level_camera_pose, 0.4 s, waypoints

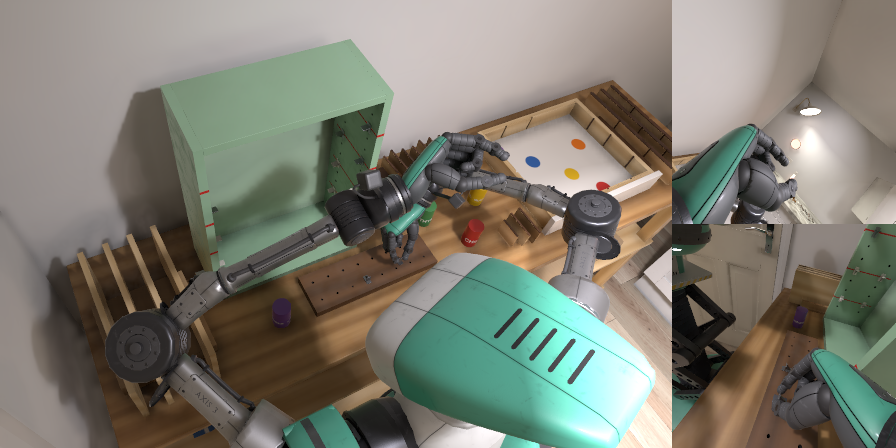R 256 1054 661, 14 91 -39, -92 -2 -40, 2, tips 15 34 125, 16 58 126, 7 44 68, -10 41 61, -22 40 55. L 285 551 504, 97 -11 -20, -16 30 -94, 9, tips 15 -30 124, 15 -65 125, 7 -43 74, -10 -40 66, -22 -39 59. Base. Camera 1126, 8 81 57, 99 -10 0
R564764415514591461408498460002t500500500i500500500m500500500r500500500l500500500 L571638376597489480484530406009t500500500i500500500m500500500r500500500l500500500 B500500500

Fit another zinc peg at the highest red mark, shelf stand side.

R559748408505588452402494479000t501505499i501494498l500500501 L571638376597489480484530406010i500500501
